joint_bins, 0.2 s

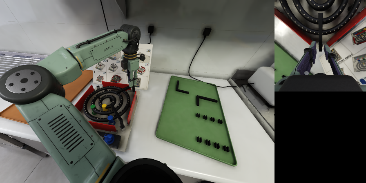R joints -70 113 80 97 -114 -97 -166, 692 144 127, -1 2 -100, 71 71 1, 25. Torso joints 615. Base. Head 11 43. Camera 237 16 488, 72 14 -68, 20 -98 0

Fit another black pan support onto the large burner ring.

130 119 118 131 127 137 138 52 128 128 128 128 128 128
